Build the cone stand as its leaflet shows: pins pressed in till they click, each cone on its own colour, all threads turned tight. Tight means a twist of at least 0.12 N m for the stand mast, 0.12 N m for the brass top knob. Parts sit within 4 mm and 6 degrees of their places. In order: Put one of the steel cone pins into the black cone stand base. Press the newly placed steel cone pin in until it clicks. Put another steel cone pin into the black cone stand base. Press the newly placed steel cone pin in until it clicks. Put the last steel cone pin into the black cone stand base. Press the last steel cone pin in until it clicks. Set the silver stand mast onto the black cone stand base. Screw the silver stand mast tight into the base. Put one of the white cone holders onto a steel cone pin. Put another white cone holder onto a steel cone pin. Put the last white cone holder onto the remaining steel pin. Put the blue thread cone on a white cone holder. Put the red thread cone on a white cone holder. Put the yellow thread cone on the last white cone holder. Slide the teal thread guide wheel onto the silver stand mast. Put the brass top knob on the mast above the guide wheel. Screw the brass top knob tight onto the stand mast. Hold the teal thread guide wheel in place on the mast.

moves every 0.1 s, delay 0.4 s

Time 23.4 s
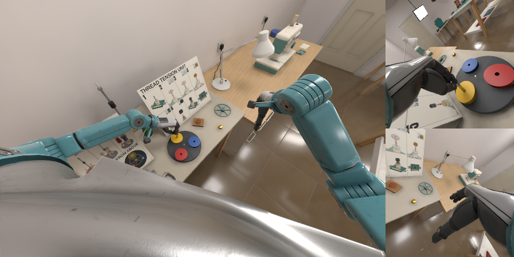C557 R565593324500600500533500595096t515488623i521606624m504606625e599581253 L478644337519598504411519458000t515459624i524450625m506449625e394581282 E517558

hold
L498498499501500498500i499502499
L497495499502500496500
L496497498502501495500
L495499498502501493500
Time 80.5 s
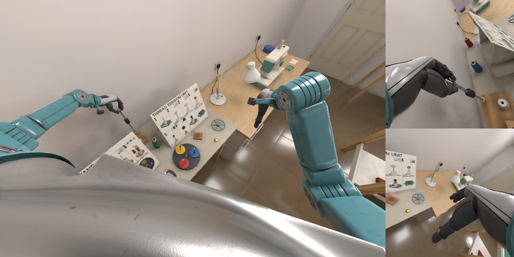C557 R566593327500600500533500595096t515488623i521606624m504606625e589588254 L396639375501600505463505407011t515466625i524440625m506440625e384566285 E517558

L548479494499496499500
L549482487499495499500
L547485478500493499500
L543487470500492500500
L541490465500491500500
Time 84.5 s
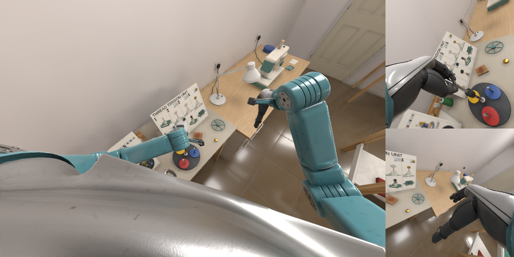C557 R566593327500600500533500595096t515488623i521606624m504606625e589588254 L491642329500600505508505400011t516466625i524440625m506440625e423600279 E517558

hold
hold
hold
hold
hold
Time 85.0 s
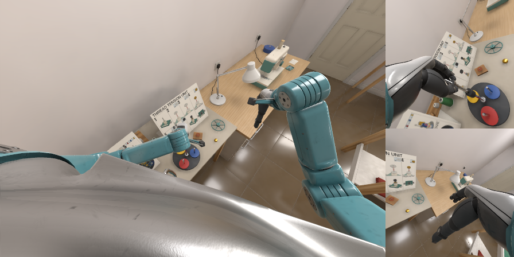C557 R566593327500600500533500595096t515488623i521606624m504606625e588588254 L492643329500600505508505400011t516466625i524440625m506440625e424600279 E517558

L500501501
L500504501
L500505500
L500504499
L500503500
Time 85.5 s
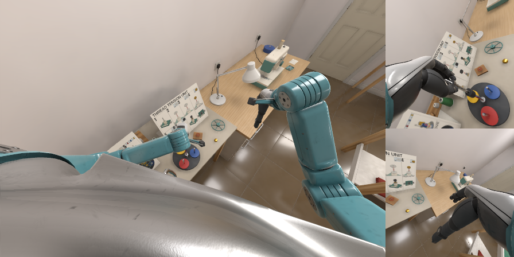C557 R566593327500600500533500595096t515488623i521606624m504606625e588588254 L492643329500600505508505400011t516466625i524440625m506440625e424600279 E517558

L500504501
L501504500
L500499500
L500499500
hold
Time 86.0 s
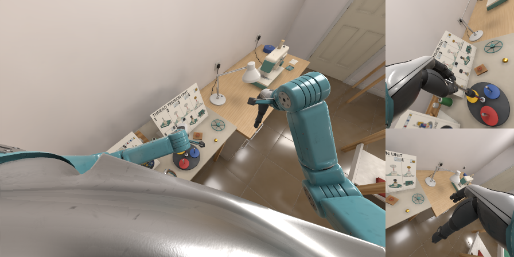C557 R566593327500600500533500595096t515488623i521606624m504606625e588588254 L492645329500600505508505400011t516466625i524439625m506440625e424600279 E517558

hold
hold
hold
L500500500499501500500t502483495i498508498m500507497
L500500501497502500500t502483494
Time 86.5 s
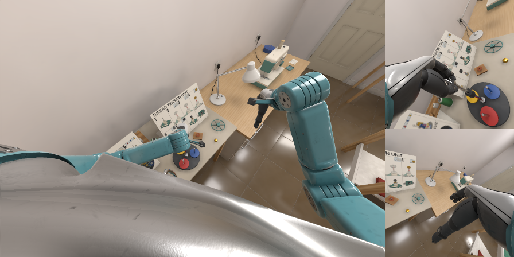C557 R566593327500600500533500595096t515488623i521606624m504606625e588588254 L492645329500600505508505400011t516466625i524439625m506440625e424600278 E517558

L500500501495511500500
L500501501497529500500i499508497
L499501501499544500500
L499500500499551500500t501482494m500506497
L499500500499546500500e467465526
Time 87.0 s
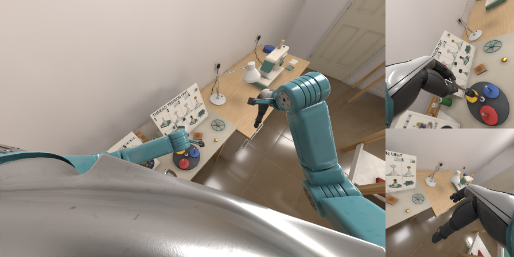C557 R566593327500600500533500595096t515488623i521606624m504606625e589588254 L492645329500600502504502400012t516466625i524439626m506440625e422599280 E517558

L500500501499533499500
L500500501499522499500
L500500500500518499500
L500500500500517500500
L500500500499517500500
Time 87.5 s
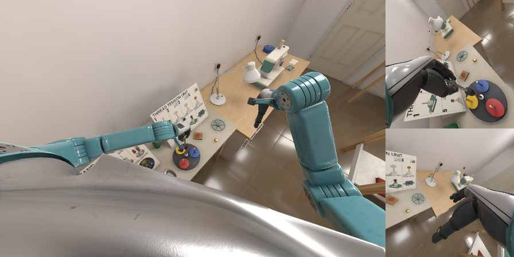C557 R566593327500600500533500595096t515488623i521606624m504606625e589588254 L491645329499600500434500425012t516466625i524439625m507440625e406585291 E517558

L500500500499520500500
L500500500500528500500
L500500500500535500500
L500501501499537500500
L500501501499537500500
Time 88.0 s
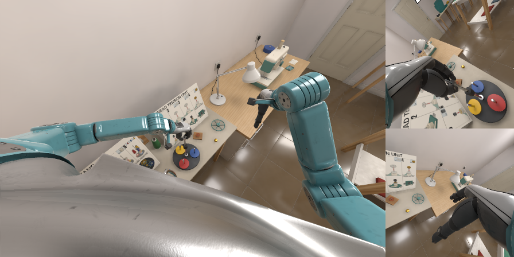C557 R566593327500600500533500595096t515488623i521606624m504606625e589588254 L491645330500600500413500451012t516466625i524439625m507439625e403577298 E517558

L500500501500539500500
L500500501500544500500
L501500501500548500500
L501500500500551500500
L501500500500552501500e548499520
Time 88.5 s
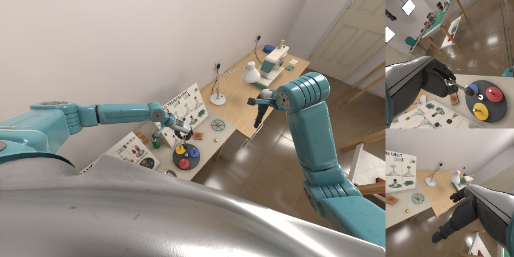C557 R566593327500600500533500595096t515488623i521606624m504606625e588588254 L491645330500600500401500513012t516466625i524439625m507439625e409569309 E517558

L502500500500552501500
L502500500500552501500
L501500499500552501500
L501500499500552501500e546492507
L501500499500552501500
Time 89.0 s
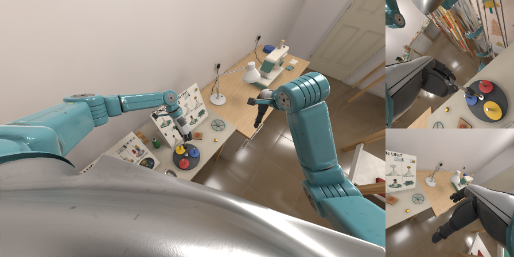C557 R566593327500600500533500595096t515488623i521606624m504606625e589588254 L492645330501600500448500586012t516466625i524439625m507439625e431570317 E517558

L501500499500550501500
L501500499501533501500e520495502
L501500500501513501500
hold
L500500500
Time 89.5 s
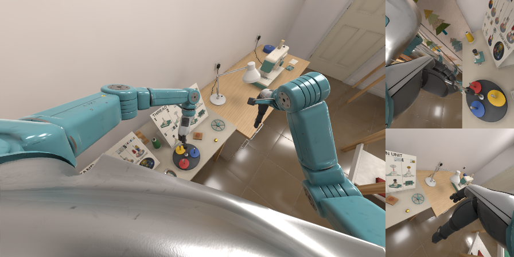C557 R566593327500600500533500595096t515488623i521606624m504606625e588588254 L492645330501600499539500592012t516465625i524439625m507439625e453567320 E517558

Lt501486496i499507498m500506498
L500500500500499500500t501495498i499503499m500502499
L500500500500495500500t500501500i500499500m500499500
L499500500500478500500t500501500i500499500m500499500
L499500500500458500500t500502500i500498500m500498500
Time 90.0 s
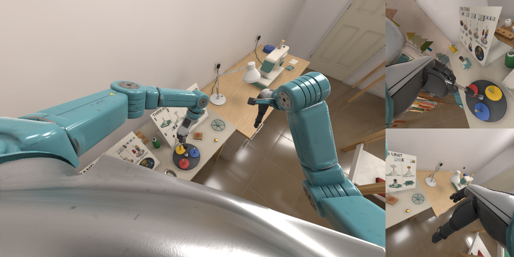C557 R566593327500600500533500595096t515488623i521606624m504606625e589588254 L492645330500600500557500582012t516465625i524439625m507439625e455566320 E517558

L498500500500448500500t500502500i500498500m500498500
L498500500500446500500t500503500i500496500m500496500e457504497
L499500500500445500500i500497500m500498500
L499500500500445499500t500503500i499500500
L499500499500446499500m500501500
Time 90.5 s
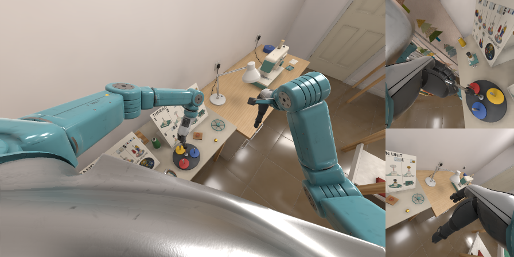C557 R566593327500600500533500595096t515488623i521606624m504606625e588588254 L492645330500600500528500596016t516468625i525437625m507437625e449567320 E517558

L499499499500446499500e451498484
L499500499500449499500
L499500499500452499500t499500500
L499500499500455499500
L500500497500459499500e478505482
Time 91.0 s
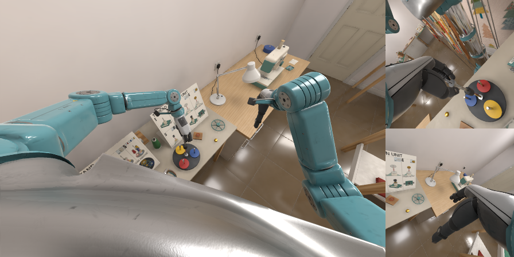C557 R566593327500600500533500595096t515488623i521606624m504606625e588588254 L492645330499600500434499575022t516471625i524434625m507434625e424569316 E517558

L501500497500460499500e483521472
L501500498500459499500
L501500499500457500500
L502500499500455500500
L501500500501450500500
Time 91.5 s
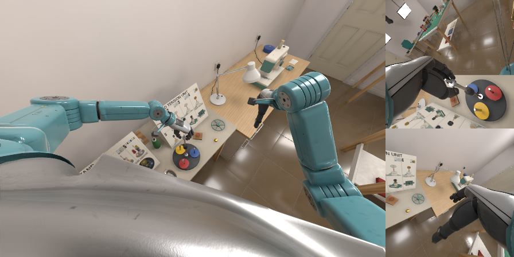C557 R566593327500600500533500595096t515488623i521606624m504606625e588588254 L491645330499600500400499491022t515472625i524435625m507435625e405571305 E517558

L500500501501446500500
L500500500501445500500
L501500499501445501500
L501500499500445501500
L502501499500445501500
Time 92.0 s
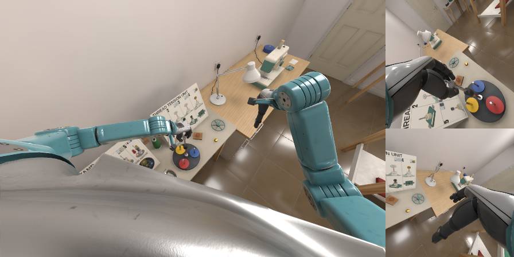C557 R566593327500600500533500595096t515488623i521606624m504606625e589588254 L492645329500600499440499420022t515472625i524435625m507435625e409589288 E517558

L502501499499445501500e563516489
L502501498499454502500
L501500498500475502500
L501500498500492501500
hold
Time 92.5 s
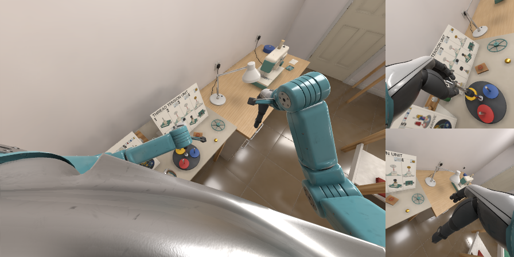C557 R566593327500600500533500595096t515488623i521606624m504606625e588588254 L492645330501600500536500407022t515472625i524435625m507435625e436603276 E517558

hold
L501500500t500494500i500505500m499505500
L501500500499502500500t500493500
L500500500500505500500i500505500m500505500
L500500500500508500500i500501500m500500499
